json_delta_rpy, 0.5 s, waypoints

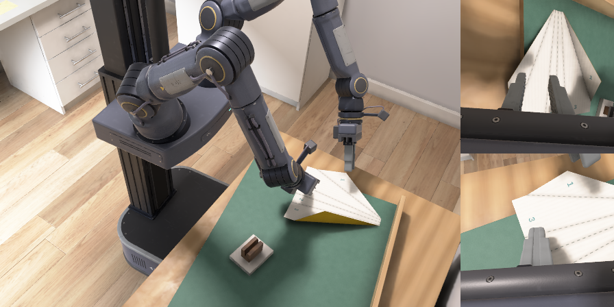R 493 -79 64, 14 65 -75, 98 -21 0, 0. L 583 14 81, 33 -55 -77, -2 -82 58, 30. Base. Camera 687 -889 1039, -32 60 -74, 87 49 1

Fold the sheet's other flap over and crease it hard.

{"right": {"position": {"x": -2.8, "y": 34.1, "z": -22.7}, "rotation": {"roll": 0.2, "pitch": -0.2, "yaw": -6.2}}, "left": {"position": {"x": 2.4, "y": 12.7, "z": -20.9}, "rotation": {"roll": 0.0, "pitch": 0.1, "yaw": -4.9}}}
